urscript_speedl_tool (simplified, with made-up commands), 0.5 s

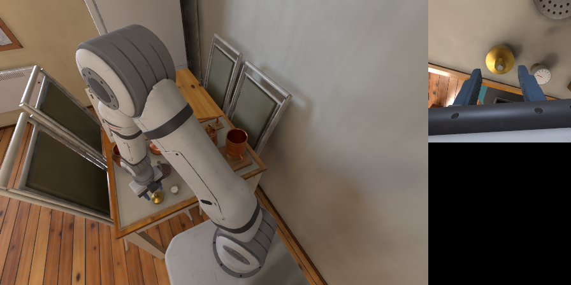R -246 687 311, -1 100 1, 67 0 74, 50. Camera 772, 0 77 64, 100 0 0

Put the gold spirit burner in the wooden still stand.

speedl(in_tool([0.001, 0.001, 0.026, 0.00, 0.00, 0.00]), a=5)
rq_move(138)
